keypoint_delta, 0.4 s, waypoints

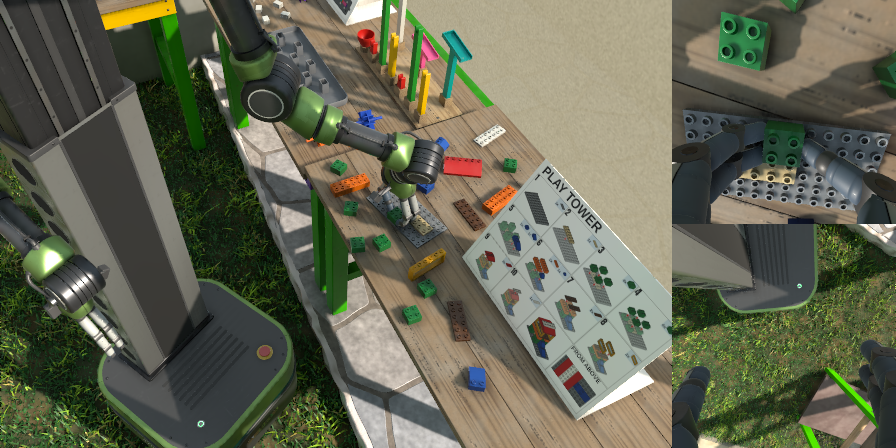R -489 1097 605, 0 100 0, 80 0 -60, 126, tips 0 -75 146, 12 74 147, -12 74 147. L 145 1157 944, 4 100 -3, -61 5 79, 25, tips 0 20 142, 12 -21 146, -12 -22 144. Base. Camera 1942, 0 79 62, 100 0 0

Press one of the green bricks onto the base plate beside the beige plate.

R503499500498500501498501501i500500500m500500500 L501505499505499491487501514t500474488i500523491m500523493 B500500500
